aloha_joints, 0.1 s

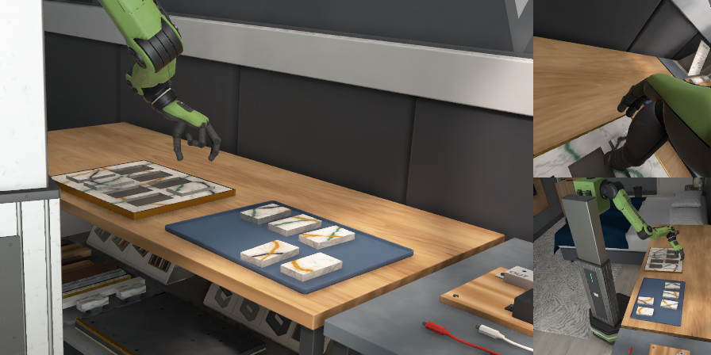R joints -4 37 74 -93 120, 283 -548 85, -5 -9 -99, -57 -82 10, 63, tips 15 8 124, 24 85 126, 6 86 125, -10 40 66. Torso joints 901. Base. Camera -1356 113 518, 85 -45 -26, -45 -89 5
[-0.070, 0.641, 1.297, -1.630, 2.090, 0.65, 0.015, 0.008, 0.124, 0.024, 0.085, 0.126, 0.006, 0.086, 0.125, -0.010, 0.040, 0.066, 0.901, 0.000, 0.000, 0.000]

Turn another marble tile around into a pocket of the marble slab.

[-0.069, 0.641, 1.295, -1.629, 2.091, 0.65, 0.015, 0.008, 0.124, 0.024, 0.085, 0.126, 0.007, 0.086, 0.125, -0.010, 0.041, 0.065, 0.901, 0.002, 0.000, -0.023]
